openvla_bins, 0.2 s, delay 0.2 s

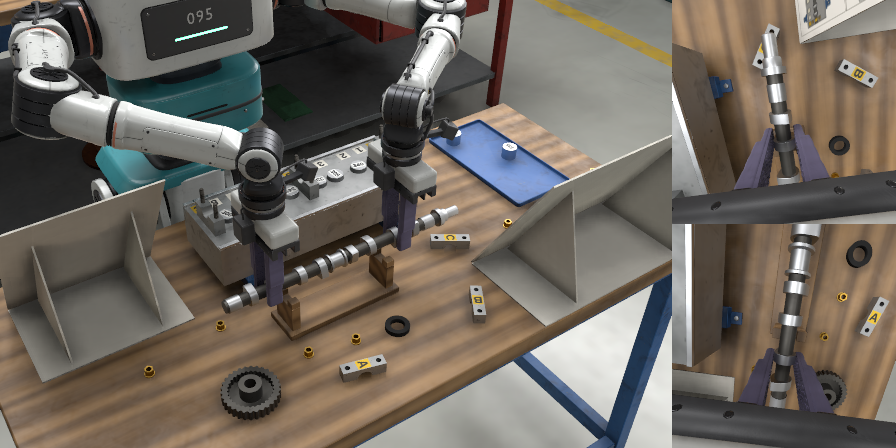R -108 106 1312, -1 78 62, 54 53 -65, 30. L 105 21 1422, 0 78 62, 55 52 -65, 30. Base. Camera 995, 0 -78 -62

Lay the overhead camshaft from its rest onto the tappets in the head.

119 94 139 128 128 128 2 119 94 139 128 128 128 1 128 128 128
